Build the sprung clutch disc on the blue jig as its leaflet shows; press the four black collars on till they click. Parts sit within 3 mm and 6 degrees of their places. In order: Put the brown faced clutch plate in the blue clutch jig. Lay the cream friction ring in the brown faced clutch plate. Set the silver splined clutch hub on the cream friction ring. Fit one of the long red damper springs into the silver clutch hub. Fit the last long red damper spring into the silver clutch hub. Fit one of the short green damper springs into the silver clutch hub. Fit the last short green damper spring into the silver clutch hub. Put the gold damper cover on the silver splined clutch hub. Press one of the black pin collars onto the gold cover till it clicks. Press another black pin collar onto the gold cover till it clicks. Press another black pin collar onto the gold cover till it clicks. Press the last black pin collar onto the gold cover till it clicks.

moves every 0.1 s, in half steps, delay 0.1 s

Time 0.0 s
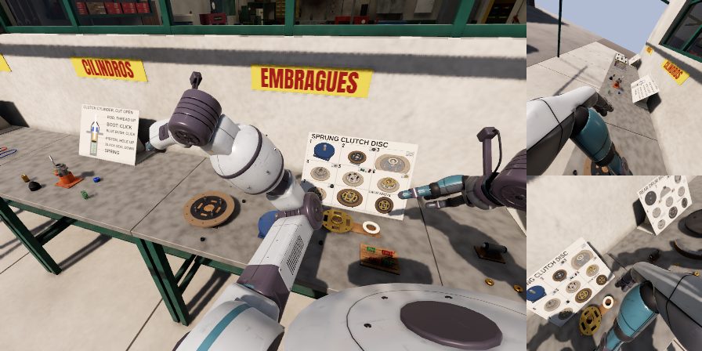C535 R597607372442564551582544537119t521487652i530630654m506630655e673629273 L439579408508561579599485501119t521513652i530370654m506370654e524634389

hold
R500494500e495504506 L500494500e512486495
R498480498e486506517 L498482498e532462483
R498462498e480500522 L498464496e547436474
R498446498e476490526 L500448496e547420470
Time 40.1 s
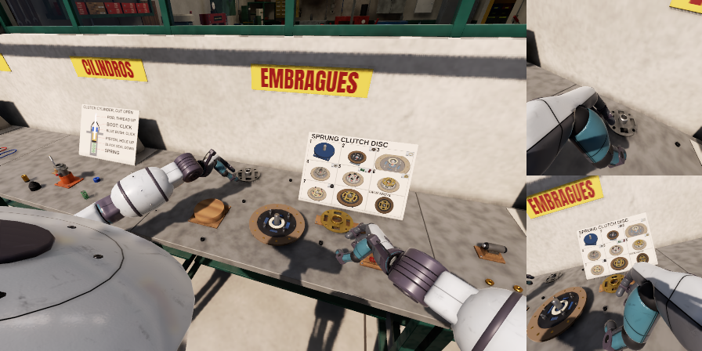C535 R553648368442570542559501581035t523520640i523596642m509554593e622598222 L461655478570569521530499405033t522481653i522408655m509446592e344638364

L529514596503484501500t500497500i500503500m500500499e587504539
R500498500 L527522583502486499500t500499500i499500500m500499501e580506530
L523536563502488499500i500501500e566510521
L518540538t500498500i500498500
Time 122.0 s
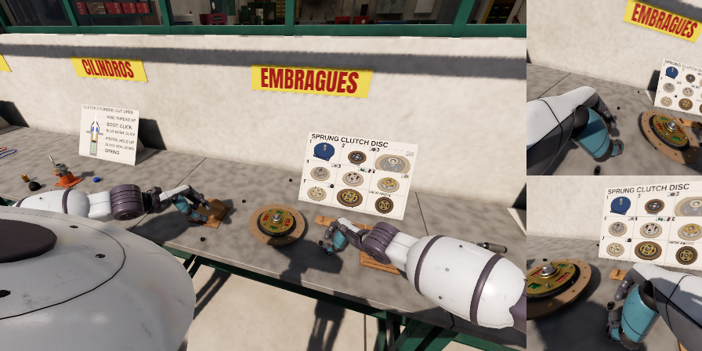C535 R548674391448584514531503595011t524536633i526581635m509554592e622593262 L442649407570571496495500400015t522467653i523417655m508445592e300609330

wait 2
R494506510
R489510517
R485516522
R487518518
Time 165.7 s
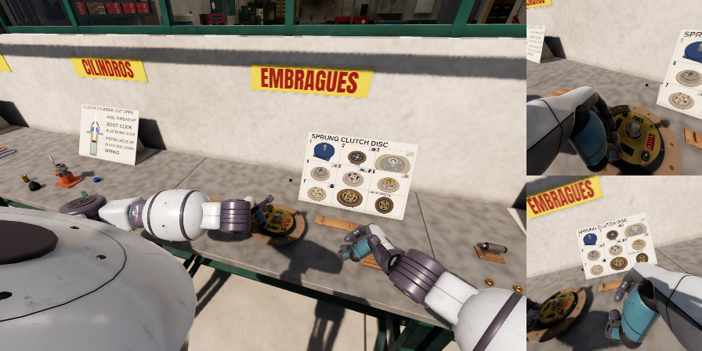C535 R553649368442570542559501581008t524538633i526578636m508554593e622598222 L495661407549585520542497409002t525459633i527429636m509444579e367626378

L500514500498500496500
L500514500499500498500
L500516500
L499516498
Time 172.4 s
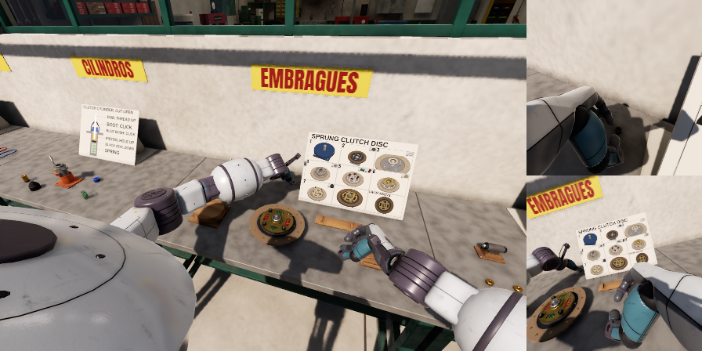C535 R553649368442570542559501581008t524538633i526578636m508554593e622598222 L525675488549585520542497409012t524464633i526419635m509445593e418624383

L512510518
L516514521
L512516518
L508516511
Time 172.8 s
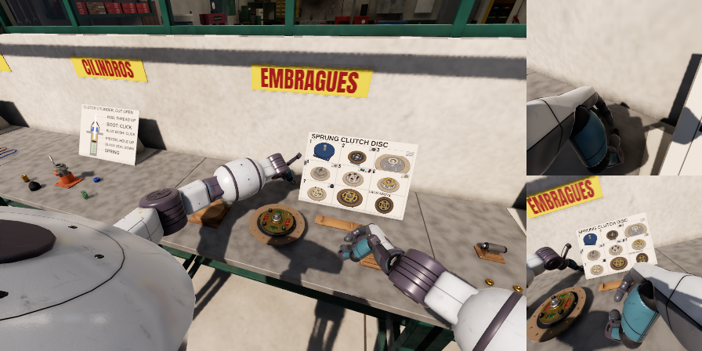C535 R553649368442570542559501581008t524538633i526578636m508554593e622598222 L527676491549585520542497409012t524464633i526419635m509445593e423624382

L504514507
L503508501
hold
L500502500
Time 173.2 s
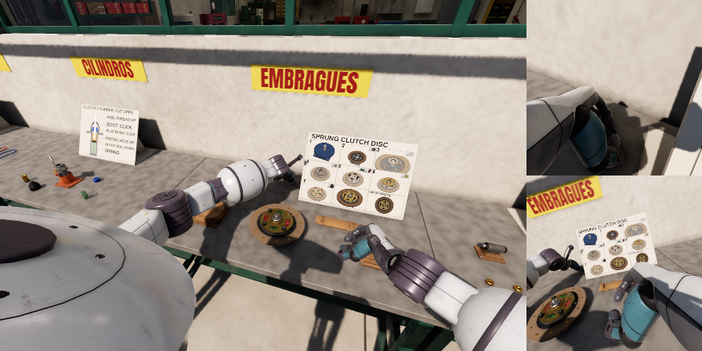C535 R553649368442570542559501581008t524538633i526578636m508554593e622598222 L528679493549585520542497409012t524464633i526419635m509445593e426625381

hold
hold
Lt500496500i500503500
Lt499494500i500505500
hold
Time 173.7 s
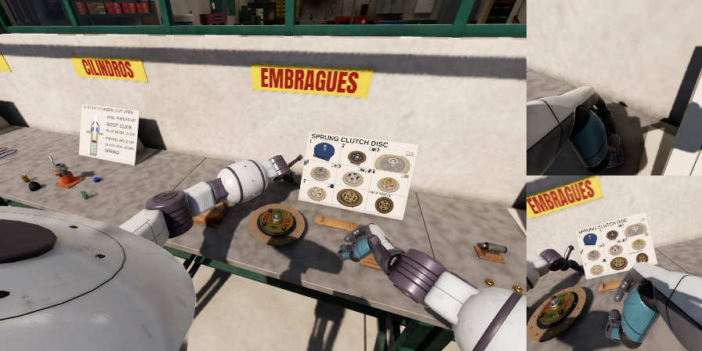C535 R553649368442570542559501581008t524538633i526578636m508554593e622598222 L528679493549585520542497409011t525464633i526420635m509445593e426625381

Lt500497500i501505500
L500500500i500505500
Lt500499500i500505500
Lt500497500i501505500
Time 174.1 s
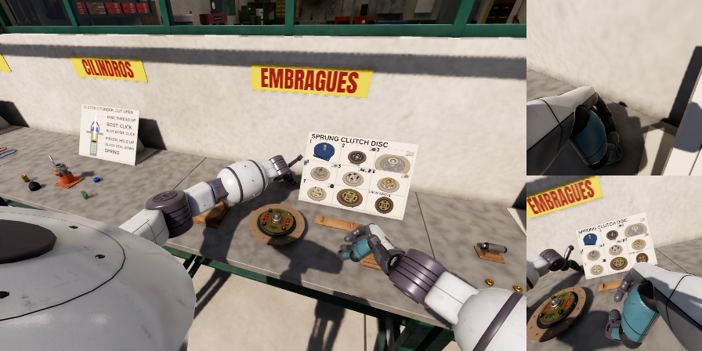C535 R553649368442570542559501581008t524538633i526578636m508554593e622598222 L528679493549585520542497409003t524459633i527426635m509445593e426625381

Lt500500499i500501499m500500499
Lt500498498i500502498m500500496
Li500502498
Lt501495499i501504499m500500496
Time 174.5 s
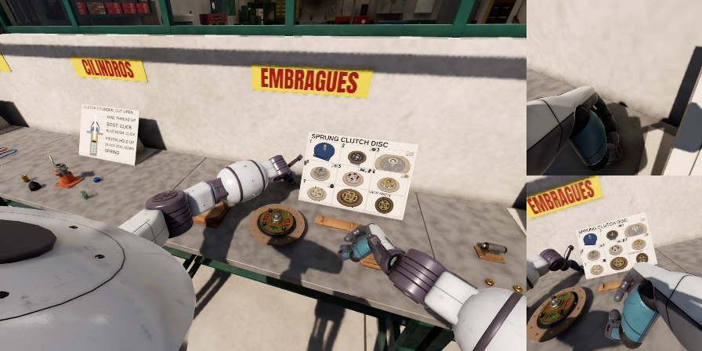C535 R553649368442570542559501581008t524538633i526578636m508554593e622598222 L528679493549585520542497409002t524459633i527428635m509445592e426625381

Lm500500496
Lm500500496
Lm500500496
Lm500500496
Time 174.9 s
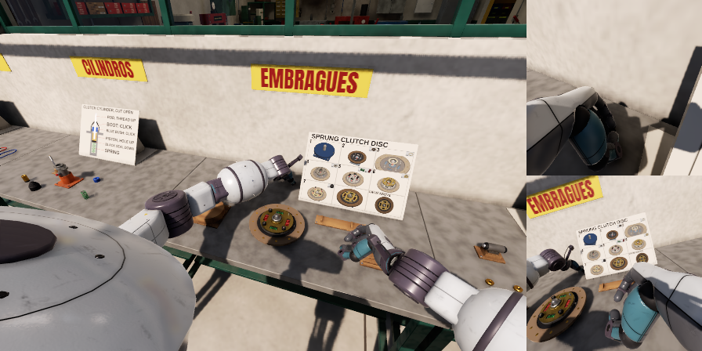C535 R553649368442570542559501581008t524538633i526578636m508554593e622598222 L528679493549585520542498409001t524458633i527428636m509445586e426625381

Lt500497498m500500496
L500498500m500500496
hold
L500494500t501496499i501505498m500499497
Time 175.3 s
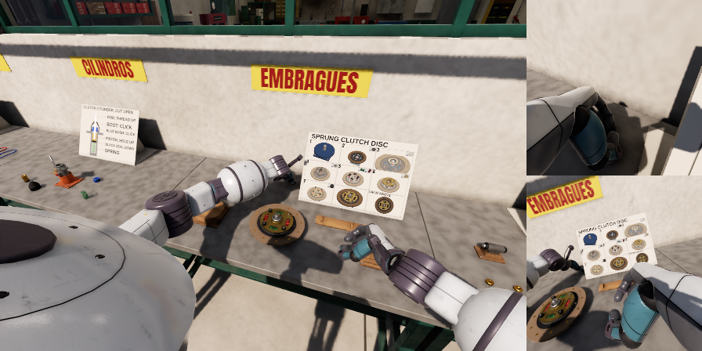C535 R553649368442570542559501581008t524538633i526578636m508554593e622598222 L528679492549585520542498409001t524458633i527428636m509445581e426625381

L500492500
L500484500
L500476500
L501462502e495476507
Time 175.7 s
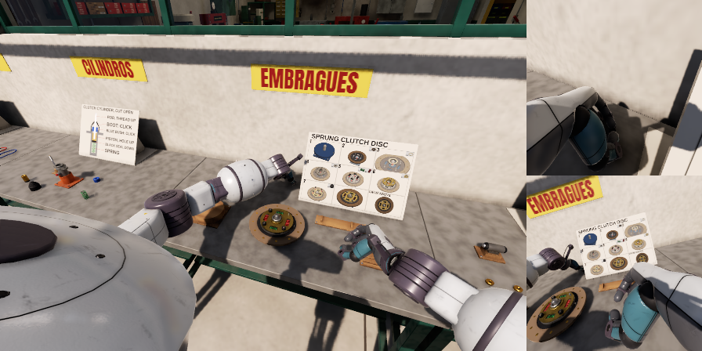C535 R553649368442570542559501581008t524538633i526578636m508554593e622598222 L528677492549585520542497409001t524458633i528428636m509444579e426624381

L500448500e494468510
L500434500e491464509
L499424498
L499422498
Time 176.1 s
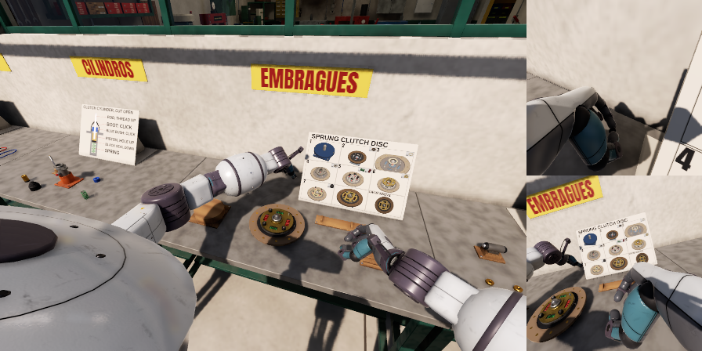C535 R553648368442570542559501581008t524538633i526578636m508554593e622598222 L528668493549585521542498409001t524458633i528428636m509444578e424619382

L499420494
L498422479500504500500
L496428459500508500500e455468513
L490438439500514500500
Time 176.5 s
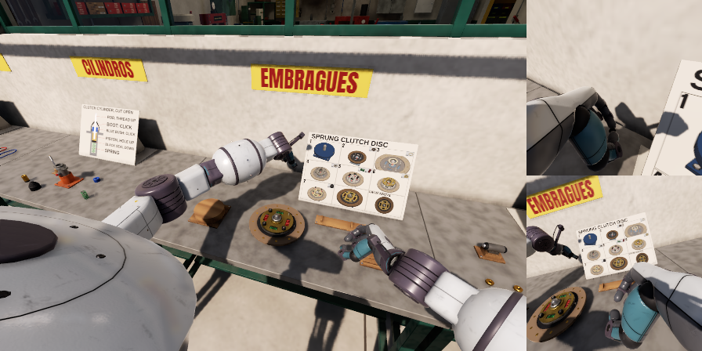C535 R553649368442570542559501581008t524538633i526578636m508554593e622598222 L528652491549585520542498409001t524458633i528428636m509444578e421613384

L489450424498516501500
L486468410498520501500
L488478402498522501500e420504502
L485490397498522501500e419502501
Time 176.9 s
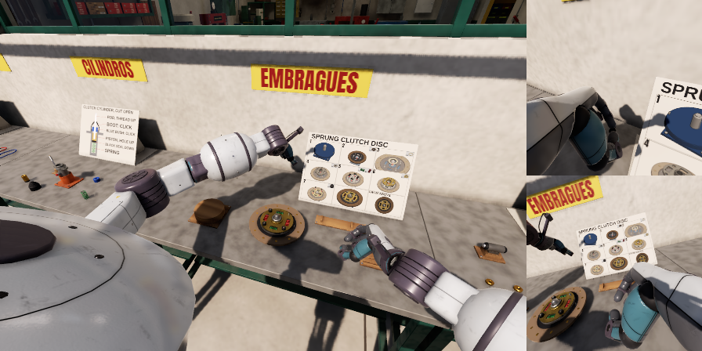C535 R553649368442570542559501581008t524538633i526578636m508554593e622598222 L526641476550585516532498405001t525458633i528428636m509444578e407610386

L485496392497524499500e424506498
L484502390497524499500e429512495
L484502390497524499500e433512493
L486502389496524502500e442510493
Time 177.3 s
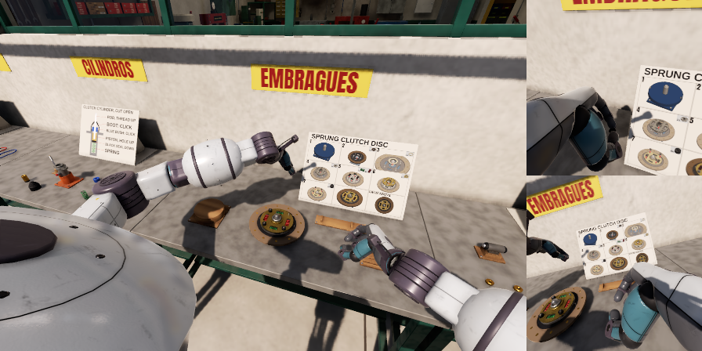C535 R553648368442570542559501581008t524538633i526578636m508554593e622598222 L523639455552585509518499402001t525458633i528428636m509444578e391611386

L487502391496524502500e443508492
L488506397497524499500e450510491
L487514405497522499500e459512491
L489524420498518501500e463516490
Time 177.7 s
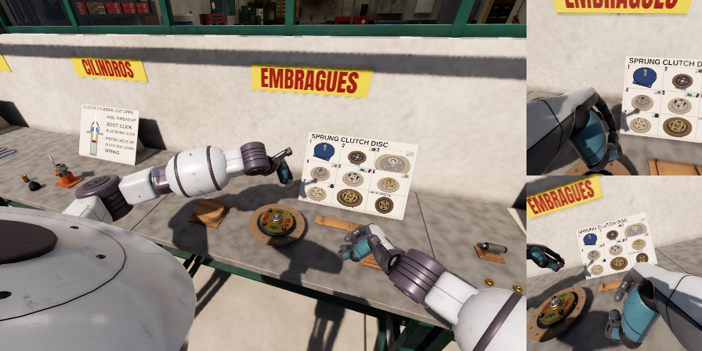C535 R553649368442570542559501581008t524538633i526578636m508554593e622598222 L521640433553585500503499400001t525458633i528428636m509444578e380613384

L491534437498514501500e475522491
L496542459497510499500e482524492
L498546476497506499500e487524493
L499546489
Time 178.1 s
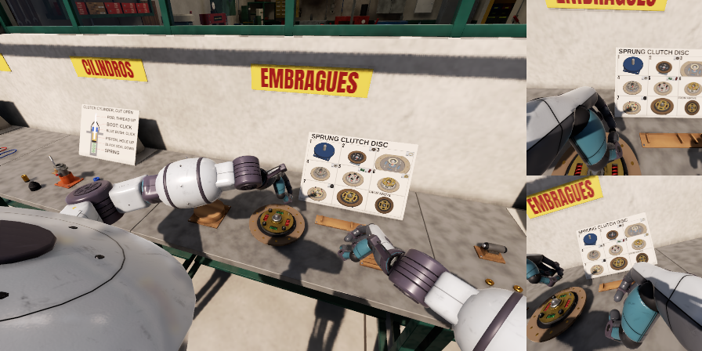C535 R553649368442570542559501581008t524538633i526578636m508554593e622598222 L519645419552585495493498400001t525458633i528428636m509444578e374617382

L499546494498502501500
L500542500
L500542500
L500538500
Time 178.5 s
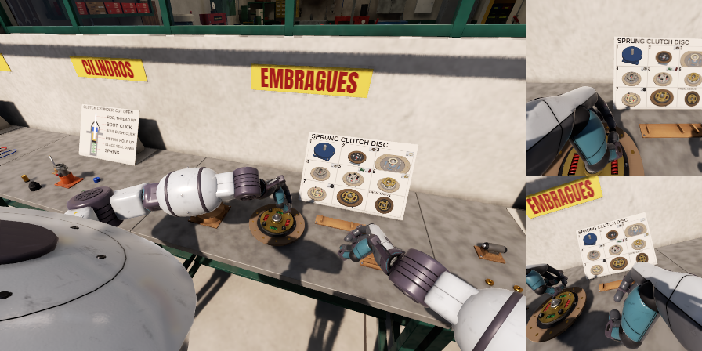C535 R553649368442570542559501581008t524538633i526578636m508554593e622598222 L519654418552585493491497400001t525458633i528428636m509444578e373622381

L500532500e498512496
L500518500
hold
hold
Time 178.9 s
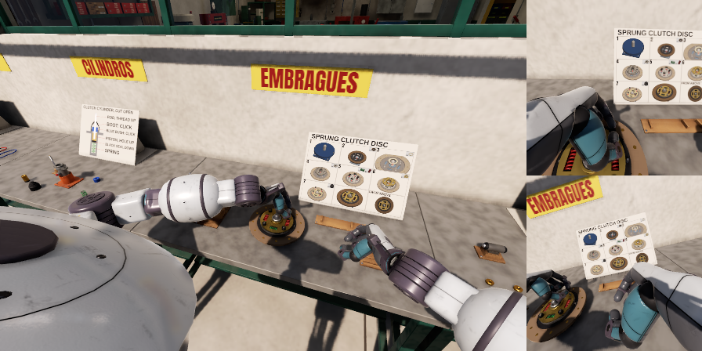C535 R553649368442570542559501581008t524538633i526578636m508554593e622598222 L519661418552585493491497400001t525458633i528428636m509444578e373625380

Li500505497
hold
hold
hold
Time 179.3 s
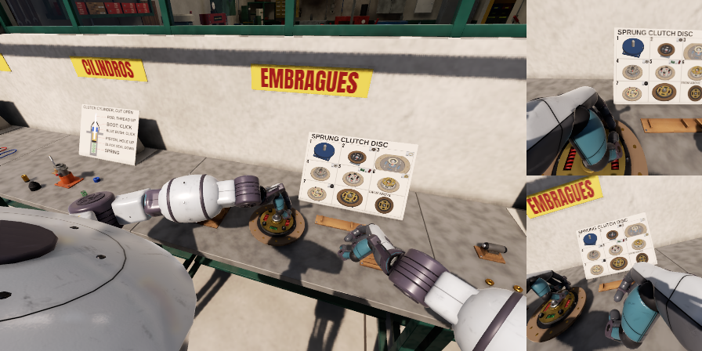C535 R553649368442570542559501581008t524538633i526578636m508554593e622598222 L519661418552585493491497400001t525458633i527428636m509444578e373625380

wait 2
L500506500501500497500
L500512500500500496500
L500516500
L500514500
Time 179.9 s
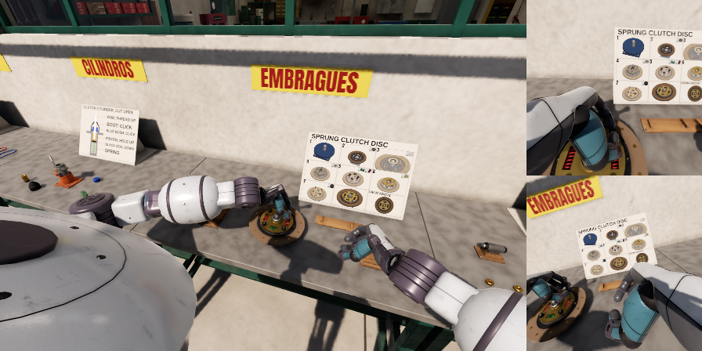C535 R553649368442570542559501581008t524538633i526578636m508554593e622598222 L519662418553584493491498400001t525458634i527428636m509444578e373626380

L500516500
L500514500
L500514500
L500514500
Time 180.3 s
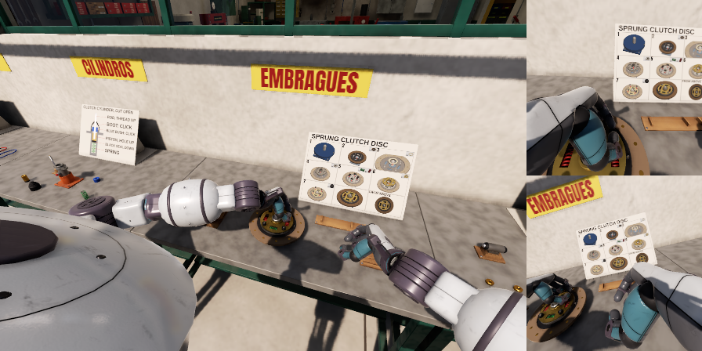C535 R553649368442570542559501581008t524538633i526578636m508554593e622598222 L519665418554584493491497400001t525458634i527428636m509444578e372628379

L500516500
L500518500
hold
hold
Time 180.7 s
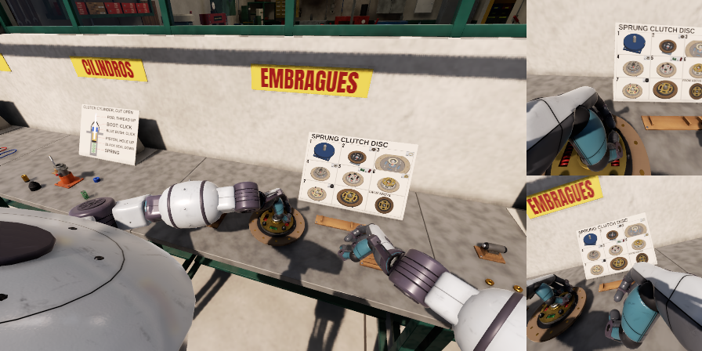C535 R553648368442570542559501581008t524538633i526578636m508554593e622598222 L519666418554584494491498400001t525458633i527428635m509444578e372629379

L500512500
L500508500
L500504500e501492502
L500500500
L500496500
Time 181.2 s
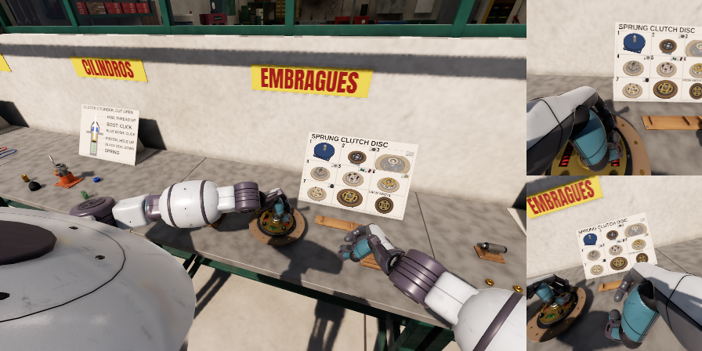C535 R553649368442570542559501581008t524538633i526578636m508554593e622598222 L519666418554584493491498400001t525458633i527428635m509444578e372629379

L500492500
hold
hold
hold
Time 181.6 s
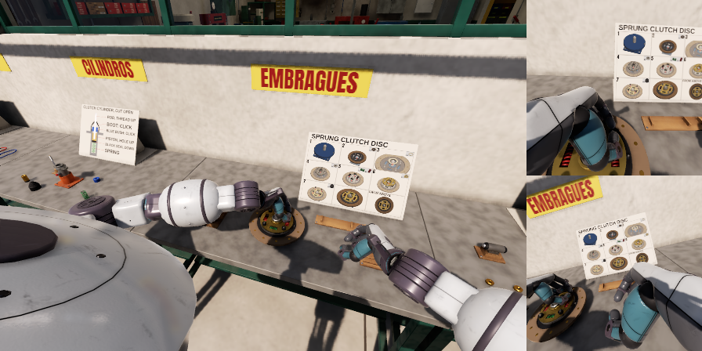C535 R553649368442570542559501581008t524538633i526578636m508554593e622598222 L519665418554584493491497400001t525458634i527428636m509444578e372628379

Lt500497499i501504498
Lt500499499i500501499
Lt500501500i500499500
hold
Lt500502500i500498500
Lt500503500i499496500m500501503
Lt500505500i499494500m500501507
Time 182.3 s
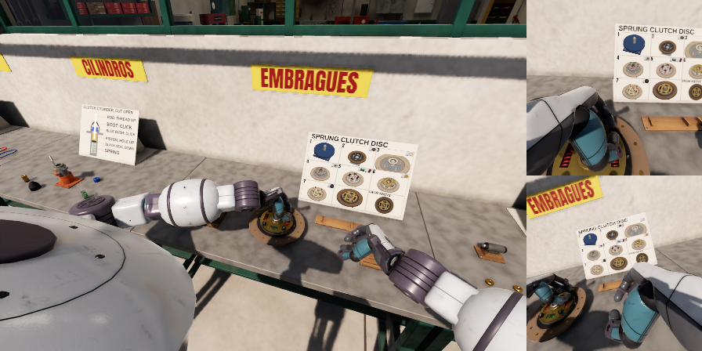C535 R553649368442570542559501581008t524538633i526578636m508554593e622598222 L519665418554584493491498400003t524459634i527427636m509444578e372628379

Lt500503500m500500507
Lt500501500m500500508
Lm500500507
Lm500501506
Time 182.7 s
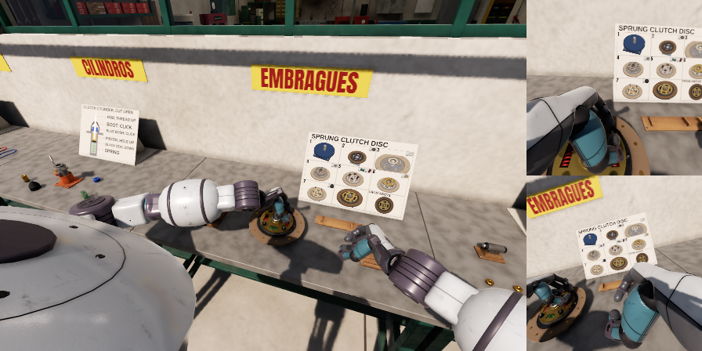C535 R553649368442570542559501581008t524538633i526578636m508554593e622598222 L519665418554584493491498400009t524462633i526421636m509445587e372628379

hold
Lm500500502
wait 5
L500492500
L500478500
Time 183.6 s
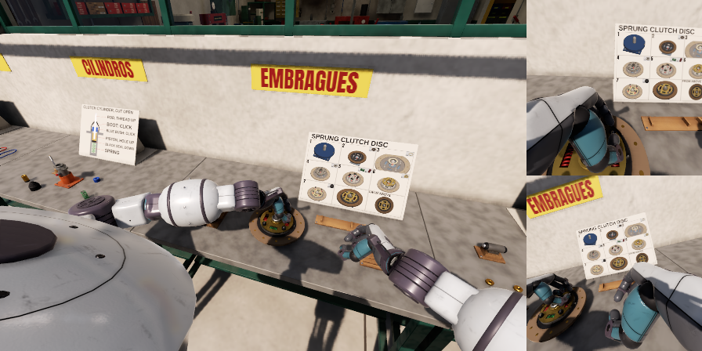C535 R553649368442570542559501581008t524538633i526578636m508554593e622598222 L519665418554584493491498400008t524462633i526421636m509446592e372628379

L499456498
L492442498e492468507
L463442495499500498500e462470498
L430456492499500494500e425480484
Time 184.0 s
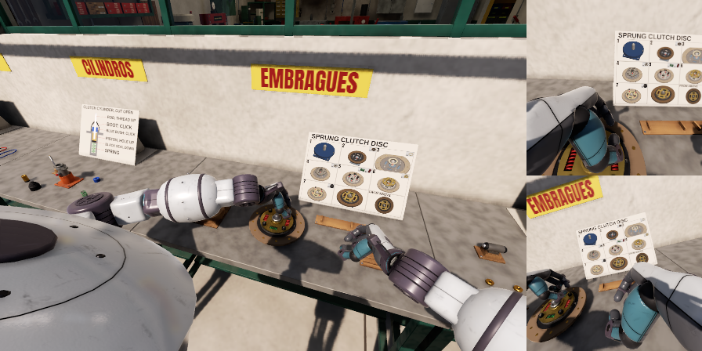C535 R553649368442570542559501581008t524538633i526578636m508554593e622598222 L518657418554584493491498400008t524462633i526421636m509446593e372624380

L402476487500498491500e401496467
L392490485500498491500e386498457
L389496485500498491500e386498448
L392498485500500491500e387496443
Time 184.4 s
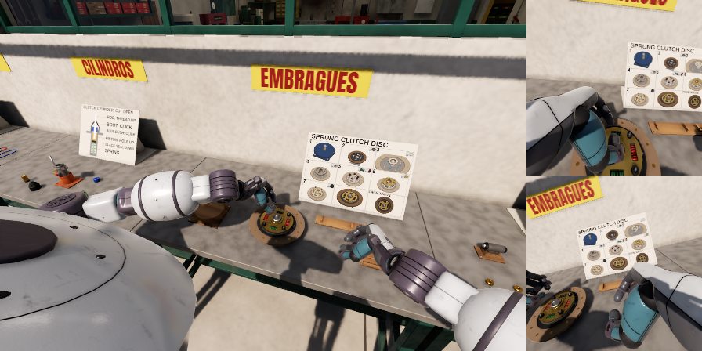C535 R553648368442570542559501581008t524538633i526578636m508554593e622598222 L502651415558581494493498400008t524462633i526421636m509446593e354622375

L391498484498500492500e391496436
L390498486498500492500e391486432
L390496486500498491500
L389498485500498491500
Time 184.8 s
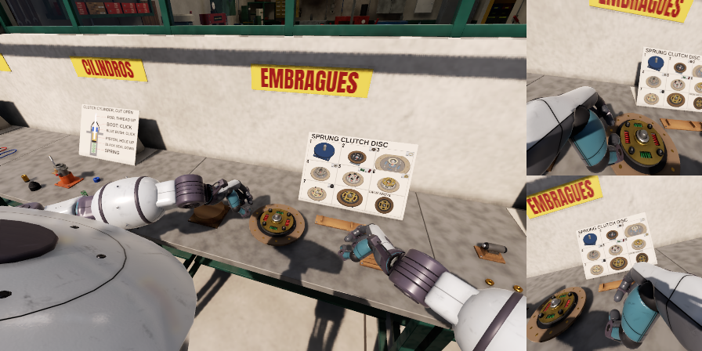C535 R553649368442570542559501581008t524538633i526578636m508554593e622598222 L480650412563578495493499400008t524462633i526421636m509446593e332621362

L391498484501500493500
L392498485501500493500e406466410
L399498486498500492500
L407498489498498492500
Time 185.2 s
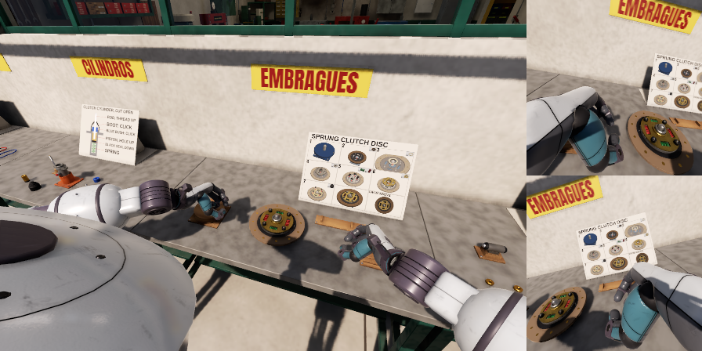C535 R553649368442570542559501581008t524538633i526578636m508554593e622598222 L458649409567574496494500400008t524462633i526421636m509446593e311616345

L429500491499500494500
L454500495
L480502497
hold
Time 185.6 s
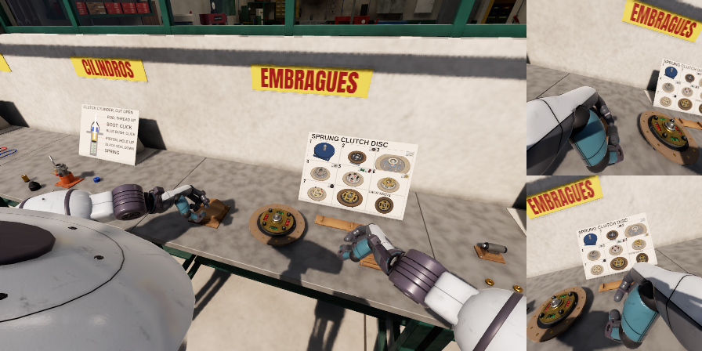C535 R553648368442570542559501581008t524538633i526578636m508554593e622598222 L443649407570571497495500400008t524462633i526421636m509446593e300611331

L500500500
hold
hold
hold
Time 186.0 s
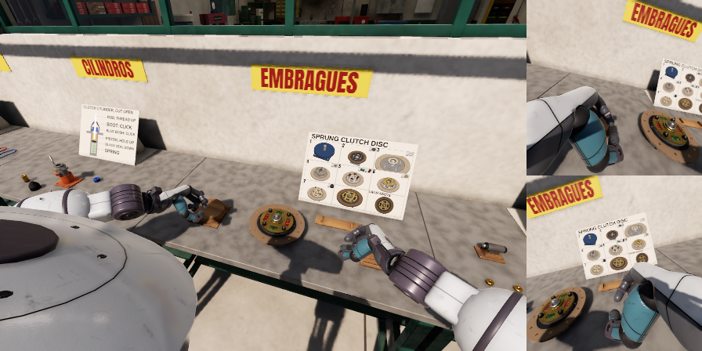C535 R553649368442570542559501581008t524538633i526578636m508554593e622598222 L443649407570571496495500400008t524462633i526421636m509446593e300611330

hold
hold
hold
hold
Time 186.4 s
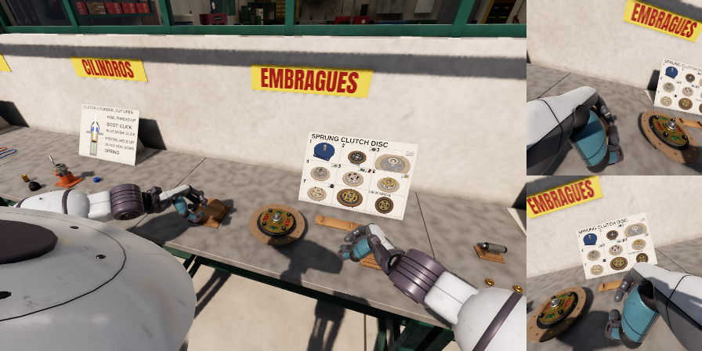C535 R553649368442570542559501581008t524538633i526578636m508554593e622598222 L443649407570571496495500400008t524462633i526421636m509446593e300611330

hold
hold
hold
hold
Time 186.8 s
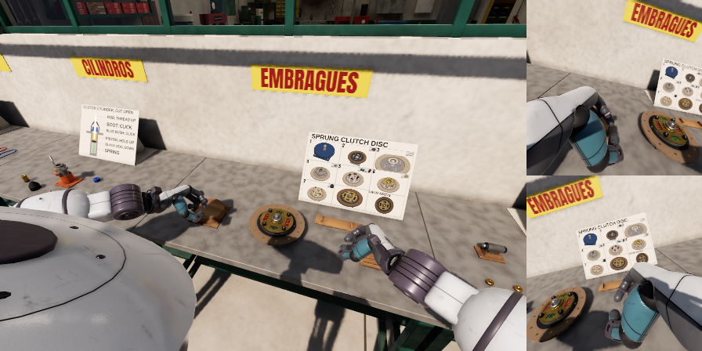C535 R553649368442570542559501581008t524538633i526578636m508554593e622598222 L443649407570571496495500400008t524462633i526421636m509446593e300611330

done
